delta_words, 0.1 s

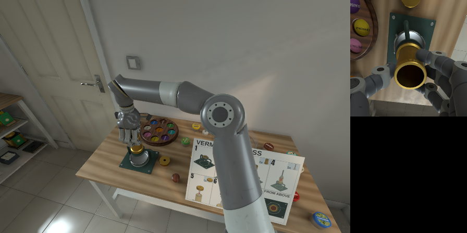R -206 538 501, 0 100 -1, -13 -1 -99, 45, tips 0 -32 175, 30 20 175, 0 36 178, -30 19 175. Base. Camera 724, 0 63 78, 100 0 0

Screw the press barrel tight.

R near 4 cw 24 tipright 1 close 15t500527490i500496499m500478495r500497499 B500500500
